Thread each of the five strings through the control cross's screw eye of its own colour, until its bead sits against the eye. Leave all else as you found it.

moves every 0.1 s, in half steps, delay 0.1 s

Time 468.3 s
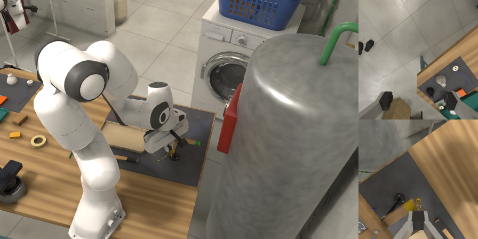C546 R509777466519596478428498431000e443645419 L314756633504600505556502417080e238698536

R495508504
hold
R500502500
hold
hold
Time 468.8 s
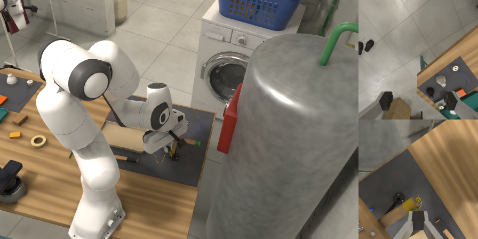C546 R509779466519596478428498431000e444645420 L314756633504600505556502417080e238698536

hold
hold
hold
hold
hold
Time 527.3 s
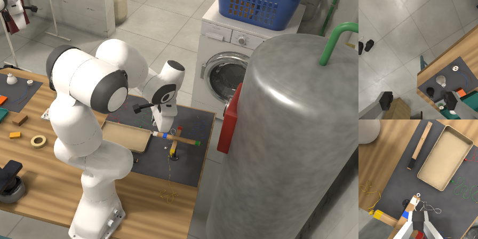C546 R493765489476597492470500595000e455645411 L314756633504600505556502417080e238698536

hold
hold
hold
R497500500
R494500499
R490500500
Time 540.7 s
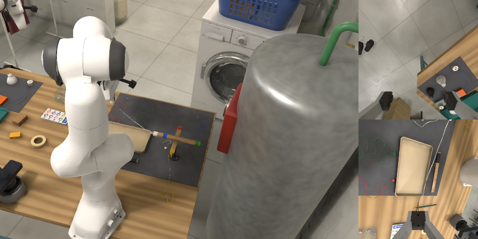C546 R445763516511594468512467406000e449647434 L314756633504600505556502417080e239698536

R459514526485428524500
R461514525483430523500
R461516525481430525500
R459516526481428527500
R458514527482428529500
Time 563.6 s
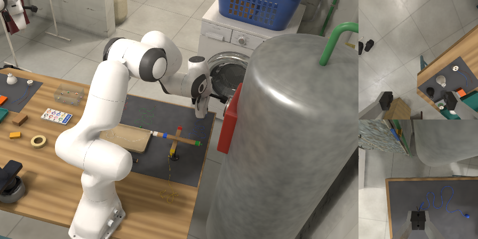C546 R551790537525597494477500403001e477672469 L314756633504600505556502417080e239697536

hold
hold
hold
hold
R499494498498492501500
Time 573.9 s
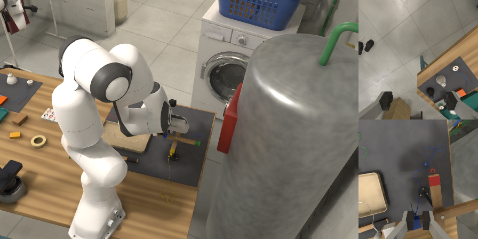C546 R508776490525595517591482463013e456645421 L314756633504600505556502417080e239697536

R501486504472494503500
R496486508453490508500
R493490510437488510500
R493496513428486512500
R494506515433486514500
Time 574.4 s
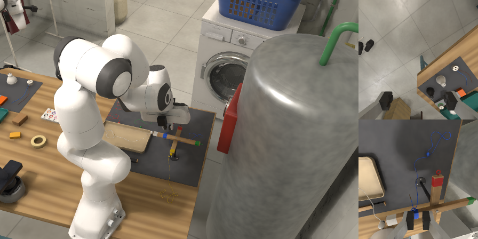C546 R507774492519595474595476482013e457646427 L314756633504600505556502417080e239697536

R495514514441488512500
R497516510459492509500
R500514507476496505500 L500500500
hold
R498502501
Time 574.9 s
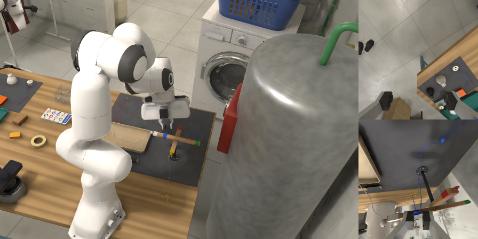C546 R507777494515583446598480496013e463651444 L314756633504600505556502417080e239697536

hold
hold
hold
hold
R500508497496502501500
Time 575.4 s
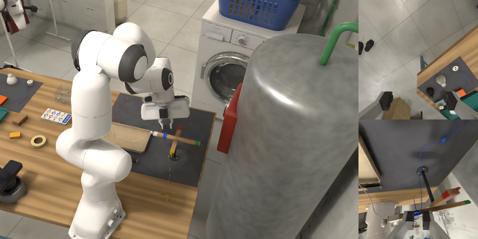C546 R506777494515583446598479496013e463651443 L314756633504600505556502417080e239697536

R499518496491502502500
R497528492486502501500
R494532489483504501500
R496530485486504501500
R498524481
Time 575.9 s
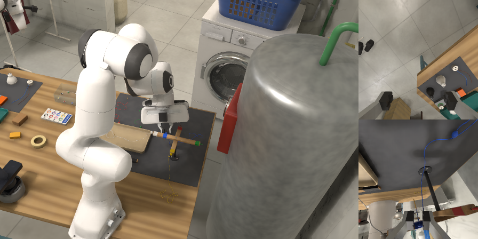C546 R506784492513576436598480496013e466655452 L314756633504600505556502417080e239697536

R499516483497500500500
R498512484
R499508488
R501504492
hold
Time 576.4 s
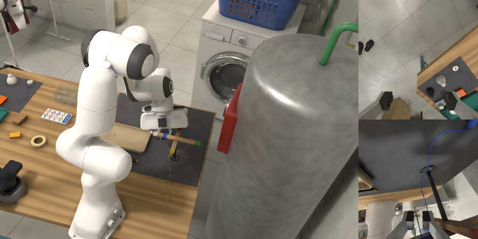C546 R506787488513575435598479496013e467656452 L314756633504600505556502417080e239697536

hold
R500500500500500500496
hold
hold
R500500500500500500497
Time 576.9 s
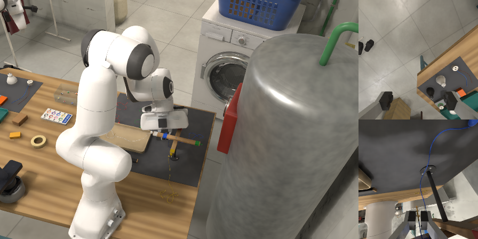C546 R506787488513575435598479496007e467656452 L314756633504600505556502417080e239697536

hold
R500500500500500500497
hold
hold
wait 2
R499498506
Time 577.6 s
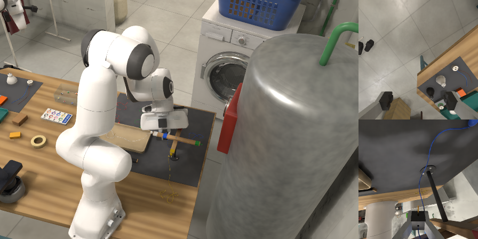C546 R506787488513575435598479496000e467656452 L314756633504600505556502417080e239697536

R500496513
R501488522
R503478528
R497466530500498500500
R489456526
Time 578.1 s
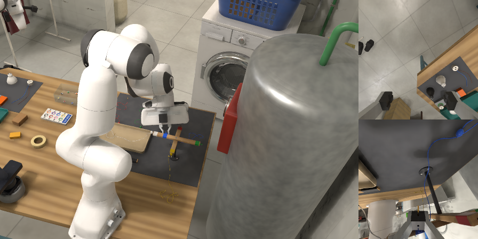C546 R506782494513575435598480496000e466656452 L314756633504600505556502417080e239697536

R475454519501496502500
R459456516501494504500
R442464519502490506500
R433470524502488506500
R428482535503484508500
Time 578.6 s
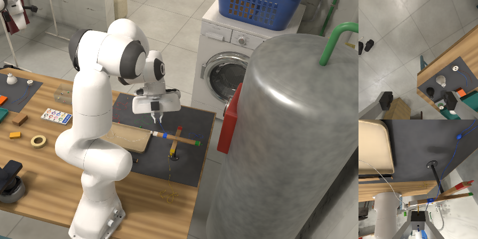C546 R493771499515577438599483504000e460651446 L314756633504600505556502417080e239697536

R427492546502482509500
R424500553503480510500
R424504558503478510500
R423506561503476510500
R425506563504476509500
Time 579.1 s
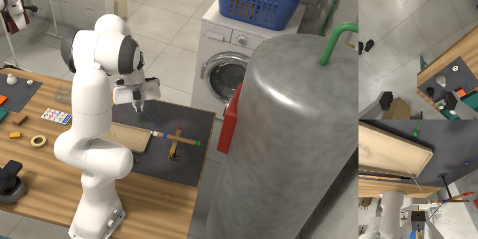C546 R471771514520580443597492524000e455653451 L314756633504600505556502417080e239697536

R424504563504476509500
R423506561503476510500
R425506560503476510500
R425506560503476508500
R426504561503476508500
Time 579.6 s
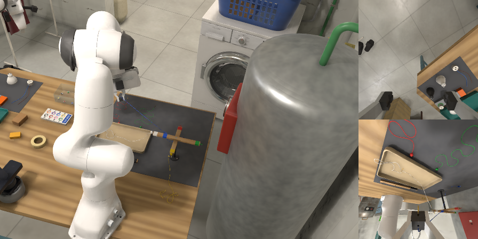C546 R450772531526583451589499546000e452658460 L314756633504600505556502417080e239697536

R425504560503476508500
R430502556502480506500
R432502552501486504500
R442500546501492502500e479528531
R450498540e478524527
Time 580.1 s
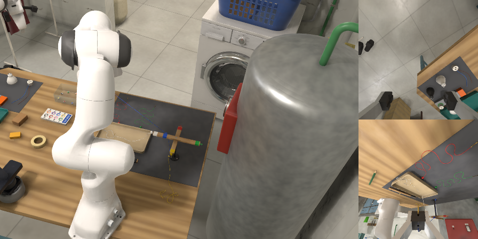C546 R431773545529585457580503559000e447666470 L314756633504600505556502417080e239697536

R455494537
R458496534
R460496530
R467498525
R476498518
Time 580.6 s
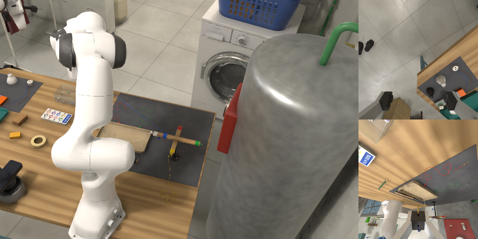C546 R419772554529585457580502560000e442673477 L314756633504600505556502417080e239697536

R486498511
hold
hold
hold
R500500500
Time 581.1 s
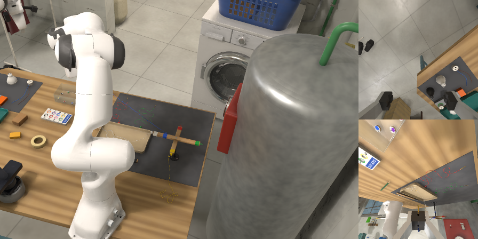C546 R418771556529585457580502560000e442674478 L314756633504600505556502417080e239697536

hold
hold
hold
hold
hold
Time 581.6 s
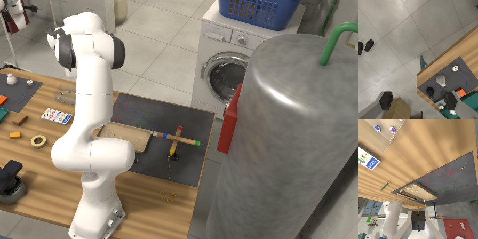C546 R418771556529585457580502560000e442674478 L314756633504600505556502417080e239697536

hold
hold
hold
hold
hold
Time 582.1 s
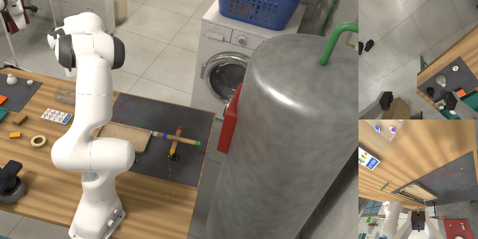C546 R418771556529585457580502560000e442674478 L314756633504600505556502417080e239697536

hold
hold
hold
hold
hold
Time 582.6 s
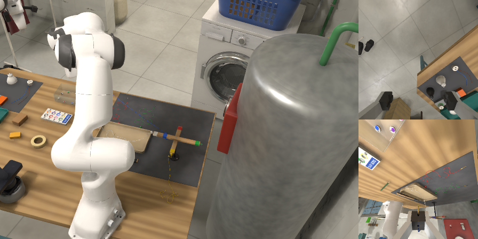C546 R418771556529585457580502560000e442674478 L314756633504600505556502417080e239697536

hold
hold
hold
hold
hold
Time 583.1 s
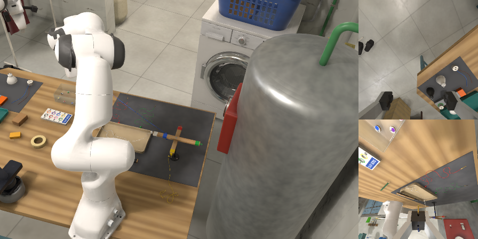C546 R418771556529585457580502560000e442674478 L314756633504600505556502417080e239697536

hold
hold
hold
hold
hold
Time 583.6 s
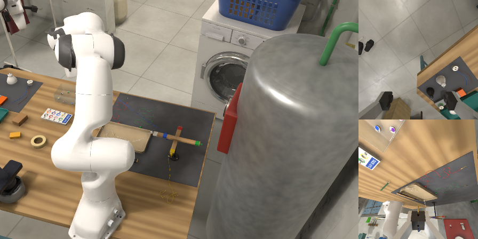C546 R418771556529585457580502560000e442674478 L314756633504600505556502417080e239697536

hold
hold
hold
hold
hold
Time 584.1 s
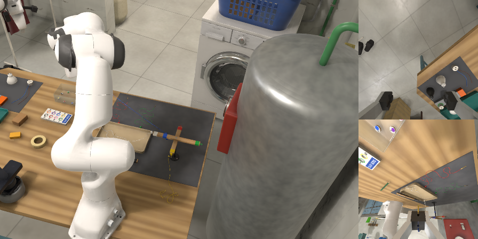C546 R418771556529585457580502560001e442674478 L314756633504600505556502417080e239697536

hold
R498500501
R492498506
R484498512
R475498519
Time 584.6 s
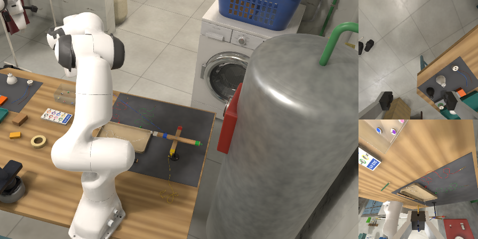C546 R416771557529585457580502560001e441675479 L314756633504600505556502417080e239697536

R471498522
R475498519
R479498516
R486500511
R492500509
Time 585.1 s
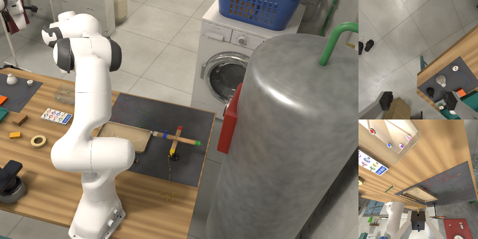C546 R409770562529585457580502560001e438681483 L314756633504600505556502417080e239697536

R496500505
hold
R496498501
hold
R498500501
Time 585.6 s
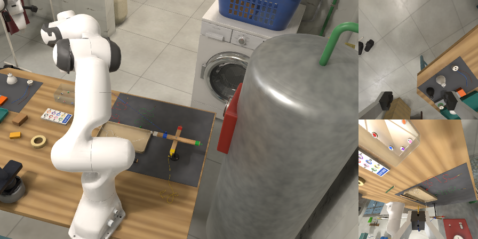C546 R409770562529585457580502560001e437682483 L314756633504600505556502417080e239697536

hold
R500500500
R501498492503502500500
R503498480506504501500
R508498461511508502500
R512500440515512503500
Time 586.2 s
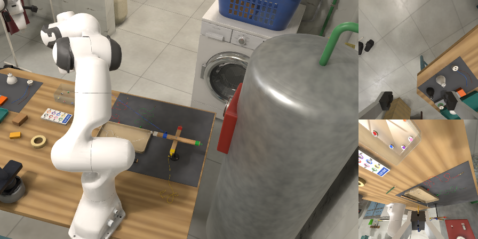C546 R410771558528587460582500557001e439676479 L314756633504600505556502417080e239697536

R515500421520516503500
R520502407522518503500
R526504405525520506500
R535510411526522508500
R549524415524524509500
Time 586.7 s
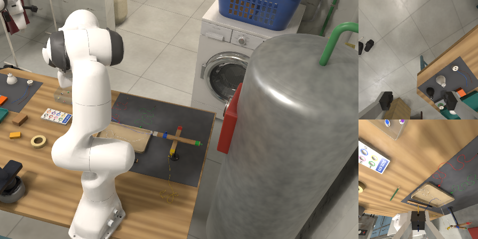C546 R416772534518595476591493541001e444655455 L314756633504600505556502417080e239697536

R560536424524524509500
R570548437524524509500
R576554447524524509500
R581558451523522510500
R580560454521522511500
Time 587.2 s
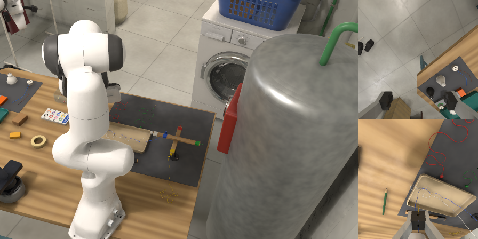C546 R436785517506600496598495517001e448649442 L314756633504600505556502417080e239697536

R570558459517518509500
R555552466512514506500
R540546477508508504500
R532540483504504502500
R523534487
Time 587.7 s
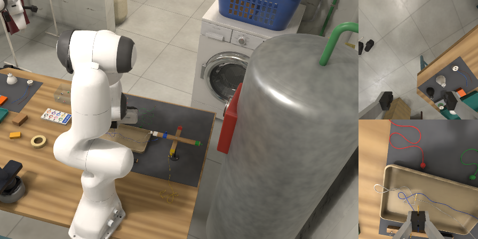C546 R450799509500600506600500505001e455653451 L314756633504600505556502417080e239697536

R516526491
R508516494
R506508498502500499524
hold
hold
